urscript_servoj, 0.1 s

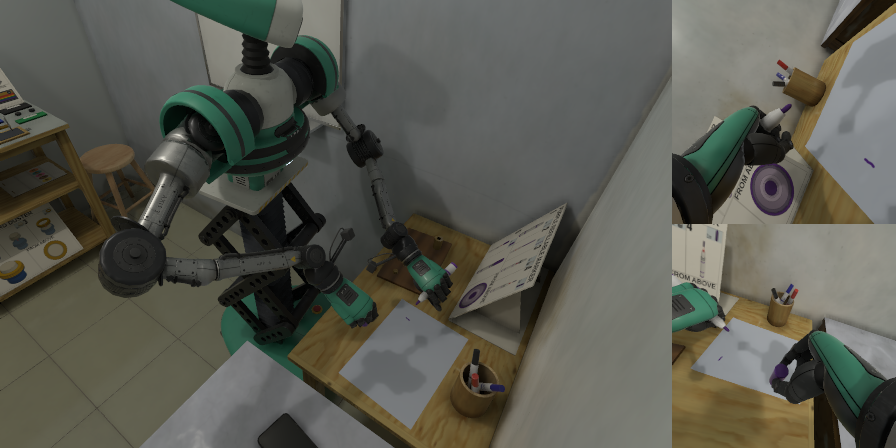R joints 45 75 -78 128 17 -50 102, 415 -208 152, 11 32 -94, 95 -30 1, 10, tips 16 28 124, 15 60 125, 6 45 63, -10 43 56, -22 42 51. L joints 37 17 -68 77 -29 -31 49, 566 -41 81, 60 3 -80, -61 67 -43, 0, tips 27 -61 112, 22 -42 63, 6 -40 63, -10 -38 59, -21 -37 56. Torso joints 319. Base. Camera 588 -732 916, -33 68 -66, 89 45 1
servoj([0.7919, 1.3017, -1.3540, 2.2295, 0.2923, -0.8801, 1.7882]) # right
rq_move(230) # right
set_thumb([0.016, 0.028, 0.124]) # right
set_index([0.015, 0.060, 0.125]) # right
set_middle([0.006, 0.045, 0.063]) # right
set_ring([-0.010, 0.043, 0.056]) # right
set_little([-0.022, 0.042, 0.051]) # right
servoj([0.6386, 0.2965, -1.1883, 1.3378, -0.4988, -0.5400, 0.8485]) # left
rq_move(255) # left
set_thumb([0.027, -0.061, 0.112]) # left
set_index([0.022, -0.042, 0.063]) # left
set_middle([0.006, -0.040, 0.063]) # left
set_ring([-0.010, -0.038, 0.059]) # left
set_little([-0.021, -0.037, 0.056]) # left
set_torso([0.319])
set_base([0.000, 0.000, 0.0000])

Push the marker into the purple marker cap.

rq_move(255) # right
set_thumb([0.018, 0.049, 0.118]) # right
set_index([0.019, 0.041, 0.117]) # right
set_ring([-0.010, 0.042, 0.056]) # right
set_little([-0.021, 0.042, 0.051]) # right
servoj([0.4839, 0.3180, -0.9888, 1.3664, -0.6780, -0.3950, 1.1046]) # left
set_thumb([0.022, -0.068, 0.108]) # left
set_index([0.022, -0.041, 0.062]) # left
set_middle([0.006, -0.041, 0.063]) # left
set_ring([-0.010, -0.039, 0.058]) # left
set_little([-0.022, -0.040, 0.053]) # left
set_base([0.000, 0.000, 0.0002])
